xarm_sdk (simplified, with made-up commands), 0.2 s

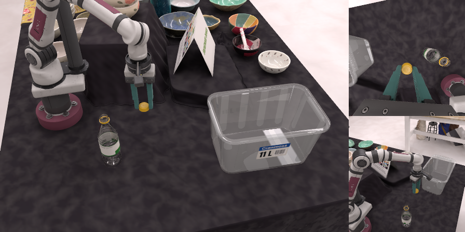R 290 301 248, 0 1 -100, -25 -97 -1, 31. Camera 1092 224 966, -70 15 -69, 22 98 -1
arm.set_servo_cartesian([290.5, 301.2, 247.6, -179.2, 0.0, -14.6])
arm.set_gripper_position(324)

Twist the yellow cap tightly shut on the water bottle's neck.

arm.set_servo_cartesian([284.9, 251.9, 260.7, -179.9, 0.1, -11.7])
arm.set_gripper_position(0)
